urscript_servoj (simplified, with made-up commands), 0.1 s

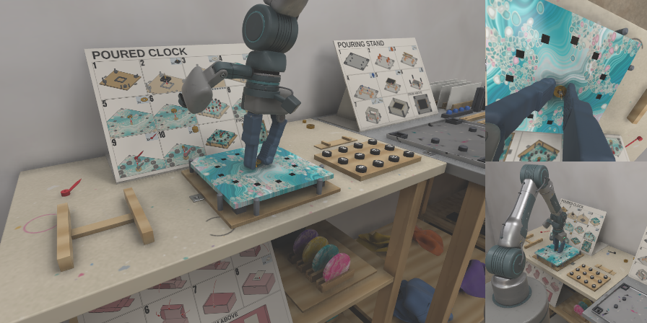R joints -1 43 104 16 30 10, 590 43 38, 6 14 -99, 38 91 15, 20. Torso joints 212. Base. Camera 253 497 280, 57 -72 -39, -79 -62 -2
servoj([-0.0167, 0.7449, 1.8215, 0.2749, 0.5238, 0.1715])
rq_move(199)
set_torso([0.212])
set_base([0.000, 0.000, 0.0000])

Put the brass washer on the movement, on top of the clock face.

rq_move(182)
set_base([0.000, 0.000, -0.0002])
